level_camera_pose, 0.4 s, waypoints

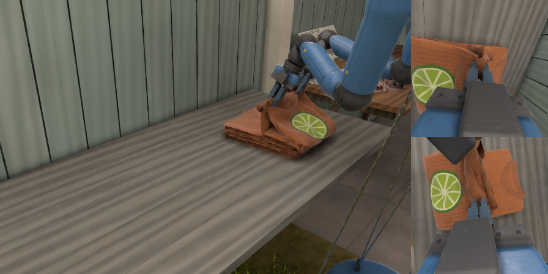R 359 468 1436, -51 80 -32, -72 -20 66, 8. L 244 471 1309, -43 90 2, -69 -34 63, 13. Base. Camera 652, 0 42 91, 100 0 0
R590617609449580468428480566008 L561618577457590502431466563013 B500500500

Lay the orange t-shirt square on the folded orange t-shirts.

R585623613451581467427483566005 L556623581461592498429471565008
